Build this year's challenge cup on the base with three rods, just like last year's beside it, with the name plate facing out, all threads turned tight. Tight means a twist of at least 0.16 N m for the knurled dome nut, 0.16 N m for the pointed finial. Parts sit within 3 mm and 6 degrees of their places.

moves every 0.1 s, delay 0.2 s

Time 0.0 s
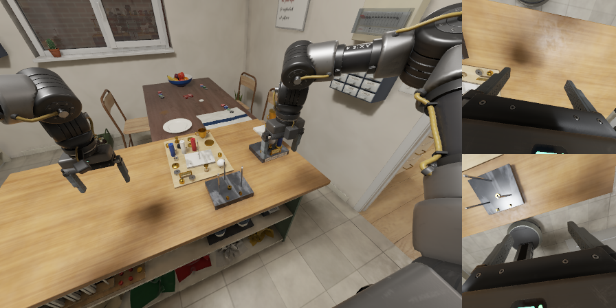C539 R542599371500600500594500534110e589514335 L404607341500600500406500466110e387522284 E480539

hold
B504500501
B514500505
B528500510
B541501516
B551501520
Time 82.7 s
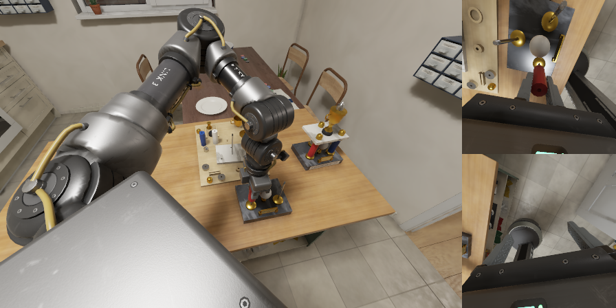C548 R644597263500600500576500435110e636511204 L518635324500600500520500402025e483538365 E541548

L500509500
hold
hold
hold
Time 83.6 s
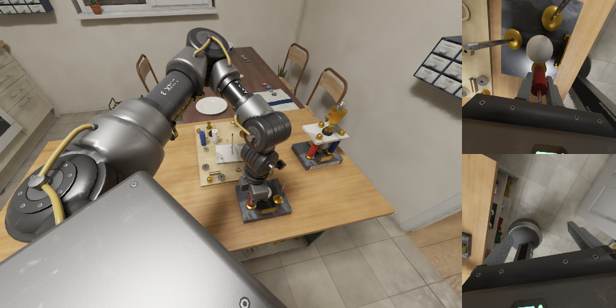C548 R644597263500600500576500435110e637511204 L518640324500600500520500402025e484543366 E541548

hold
hold
L499495500
L499487500
L500473500
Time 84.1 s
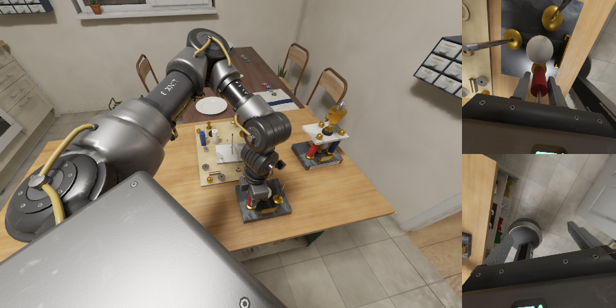C548 R644597263500600500576500435110e637511204 L518640324500600500520500402034e484542366 E541548

L501459500
L500448500e488454493
L499444502e482450492
L495451510
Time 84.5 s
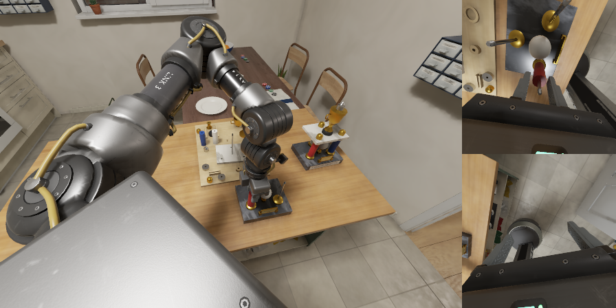C548 R644597263500600500576500435110e637511204 L518626324500600500520500402034e481531364 E541548

L489468524
L482488540500500500508
L477505555
L473516563e446521511
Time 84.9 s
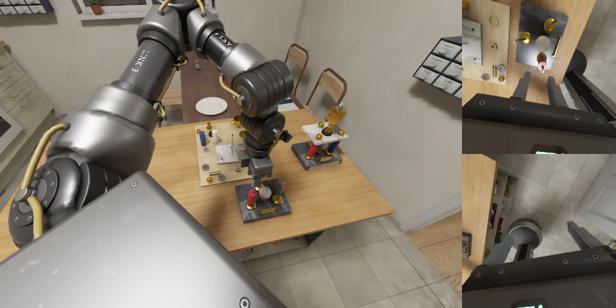C548 R644598263500600500576500435110e637512205 L514613332500600500520500402034e467521365 E541548

L472519565e451521507
L472519565e456519504
L472519565e463518502
L472520566
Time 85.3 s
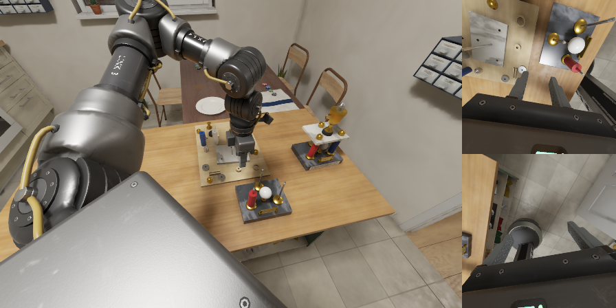C548 R644597263500600500576500435110e637512204 L505618353500600500520499402042e448528367 E541548

L472520566
L472520567
L472520567501501500500
L472519564
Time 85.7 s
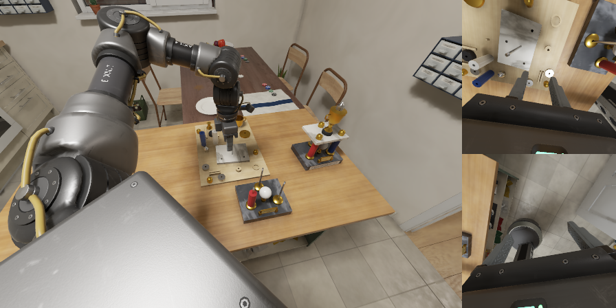C548 R644597263500600500576500435110e637512204 L493626381500600499520499402042e438535368 E541548

L474518562e508510503
L478515554e513511504
L484511540e513512504
L491507524e508512503
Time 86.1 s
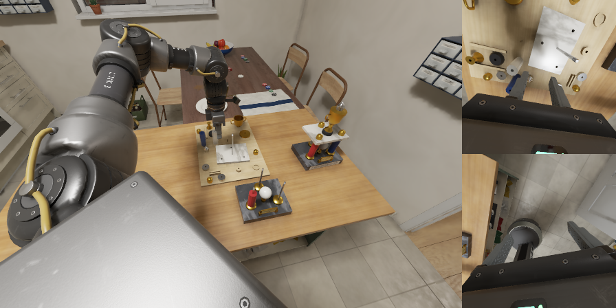C548 R644597263500600500576500435110e637512204 L483633405500600499520499402042e439540369 E541548

L497503511
hold
L500499500
hold
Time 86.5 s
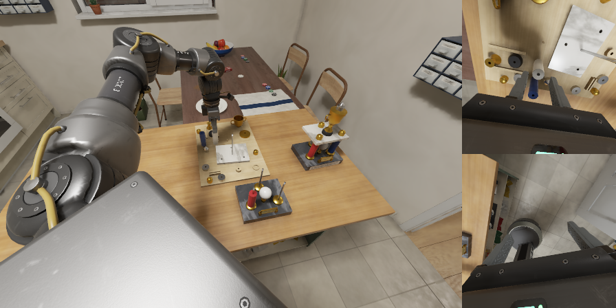C548 R644597263500600500576500435110e637512204 L480635411500600499519499402042e441543370 E541548

L500501500
L501508500
L500516500
L500526500
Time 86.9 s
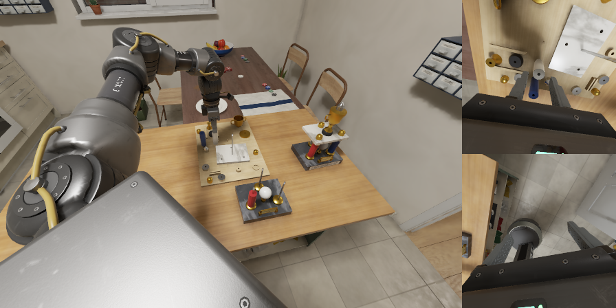C548 R644597263500600500576500435110e637512204 L480636411500600500520500402042e441543370 E541548

L500531500
L500527500
L500518500
L499508500
